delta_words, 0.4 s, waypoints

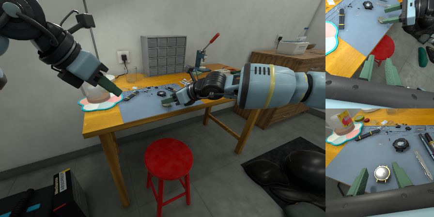R 26 263 511, -67 50 54, 63 0 78, 54. L -135 142 329, 40 78 49, 75 3 -66, 26. Camera 1046, 0 52 85, 100 0 0

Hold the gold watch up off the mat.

R left 8 down 24 away 7 L right 0
